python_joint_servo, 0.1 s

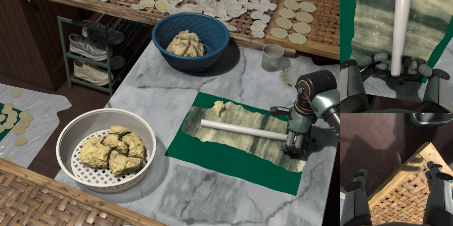R joints 1 32 111 34 -109 -79, 410 -362 93, 0 0 -100, 0 100 0, 126, tips 0 -75 146, 12 74 147, -12 74 147. L joints -6 2 108 -2 -99 145, 394 265 5, 5 8 -100, 83 -56 0, 31, tips 0 24 129, 12 -24 131, -12 -25 131. Torso joints 694. Camera -95 781 928, 60 -20 -77, -36 -93 -5
right.servo_j([0.016, 0.553, 1.935, 0.586, -1.896, -1.373])
right.gripper.move(0.126)
right.move_thumb(0.000, -0.075, 0.146)
right.move_index(0.012, 0.074, 0.147)
right.move_middle(-0.012, 0.074, 0.147)
left.servo_j([-0.105, 0.039, 1.887, -0.039, -1.733, 2.539])
left.gripper.move(0.031)
left.move_thumb(0.000, 0.024, 0.129)
left.move_index(0.012, -0.024, 0.131)
left.move_middle(-0.012, -0.025, 0.131)
torso.move(0.694)

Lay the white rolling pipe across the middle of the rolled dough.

left.servo_j([-0.092, 0.071, 1.978, -0.007, -1.835, 2.547])
left.gripper.move(0.071)
left.move_thumb(0.000, 0.044, 0.144)
left.move_index(0.012, -0.044, 0.145)
left.move_middle(-0.012, -0.044, 0.145)
